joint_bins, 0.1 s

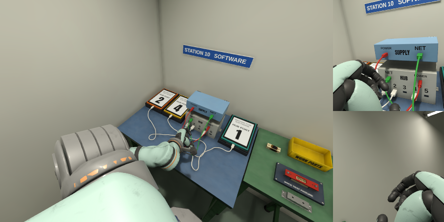R joints 14 49 -35 132 -6 -79 140, 473 -218 258, 77 34 -54, 61 -63 48, 14, tips 14 21 91, 14 58 91, 5 36 63. L joints -19 42 -21 141 126 87 -90, 343 309 165, 67 -18 -72, -46 -86 -21, 14, tips 14 -21 91, 14 -58 91, 5 -36 62. Torso joints 335. Base. Head 55 42. Camera 61 69 671, 40 62 -68, 82 -57 -4

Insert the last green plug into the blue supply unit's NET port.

128 128 128 128 128 128 128 43 128 128 128 128 128 128 128 128 128 119 136 127 125 129 107 142 45 128 128 128 128 128 128 128 128 128 128 128 128 128 128 128
